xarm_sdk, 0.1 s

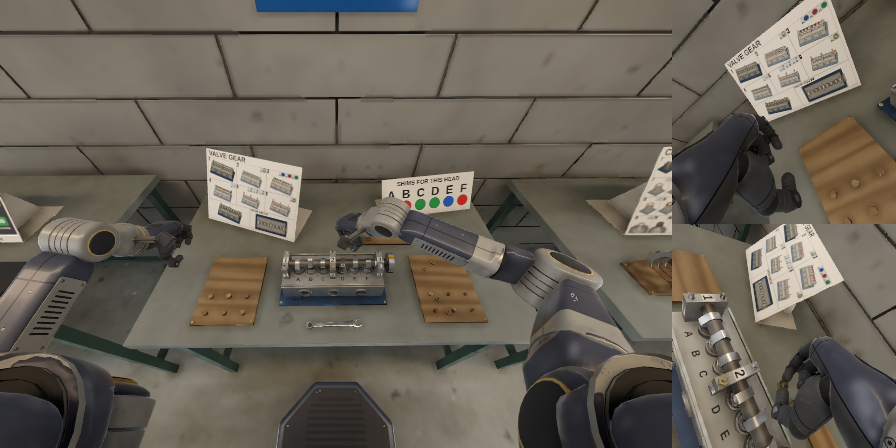R 512 -33 191, 0 0 -100, 81 59 0, 2, tips 18 34 106, 18 58 108, 7 45 62, -10 42 56, -22 41 51. L 447 403 242, 0 0 -100, -100 -1 0, 20, tips 17 -22 106, 17 -72 108, 6 -43 74, -10 -40 66, -22 -39 60. Base. Head 0 49. Camera 112 1 743, 66 0 -75, 0 -100 0
right.set_servo_cartesian([511.9, -33.4, 190.8, -179.8, -0.1, 125.9])
right.set_gripper_position(21)
right.move_thumb(17.8, 34.0, 106.3)
right.move_index(18.4, 57.8, 107.7)
right.move_middle(6.8, 44.9, 62.3)
right.move_ring(-9.7, 42.0, 56.0)
right.move_little(-21.8, 41.4, 50.7)
left.set_servo_cartesian([447.2, 403.1, 242.3, -179.9, 0.0, -89.3])
left.set_gripper_position(179)
left.move_thumb(17.2, -22.3, 106.1)
left.move_index(16.8, -71.8, 108.0)
left.move_middle(5.9, -43.2, 73.7)
left.move_ring(-9.8, -40.2, 66.1)
left.move_little(-21.7, -39.3, 59.5)
base.move(0.0, 0.0, 0.0)
head.move(0.1, 48.8)

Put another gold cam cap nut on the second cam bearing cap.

right.set_servo_cartesian([512.2, 0.7, 184.2, -180.2, 0.2, 126.4])
right.set_gripper_position(0)
right.move_thumb(18.1, 39.8, 103.8)
right.move_index(19.5, 52.1, 104.8)
right.move_middle(6.8, 45.0, 62.2)
right.move_ring(-9.8, 41.3, 56.5)
right.move_little(-21.5, 41.4, 50.7)
left.set_servo_cartesian([447.1, 403.3, 242.2, -179.8, -0.1, -89.3])
left.set_gripper_position(184)
left.move_thumb(17.1, -22.3, 106.1)
left.move_index(16.8, -72.4, 108.0)
left.move_middle(5.7, -43.2, 73.5)
left.move_ring(-9.8, -40.0, 65.8)
left.move_little(-21.5, -39.4, 59.5)
base.move(0.0, -0.1, 0.0)
